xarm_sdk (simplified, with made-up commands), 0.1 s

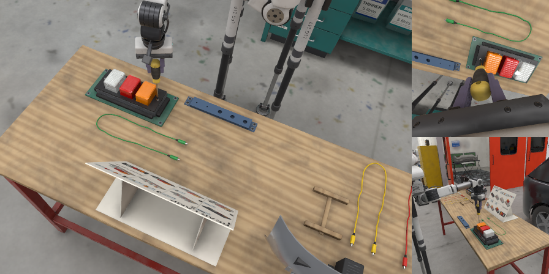R 586 -363 223, -2 0 -100, 29 -96 -1, 31. Base. Camera 1334 -111 1106, -52 -4 -86, -20 98 8
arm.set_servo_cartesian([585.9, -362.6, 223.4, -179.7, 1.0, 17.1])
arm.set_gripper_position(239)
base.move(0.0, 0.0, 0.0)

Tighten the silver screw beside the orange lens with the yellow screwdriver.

arm.set_servo_cartesian([586.6, -362.1, 220.4, -180.0, 0.6, -9.9])
arm.set_gripper_position(165)
